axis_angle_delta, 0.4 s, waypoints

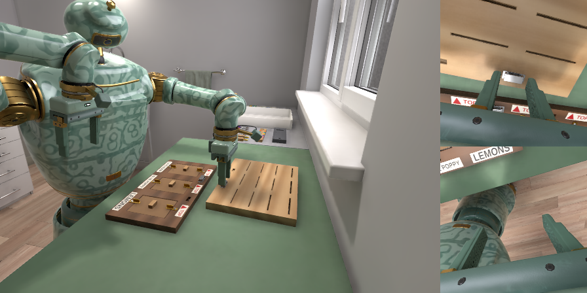R 323 -168 168, -15 -5 -99, 33 -95 0, 84. L 572 102 48, 1 0 -100, 30 -95 0, 39. Base. Camera 926 -443 377, -53 78 -34, 82 57 2

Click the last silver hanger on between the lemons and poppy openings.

right position: 0.0 0.0 0.0
left position: 0.0 0.0 -1.1; rotation: -0.96 -0.26 -0.09 0.3
base: 0.0 0.0 0.0
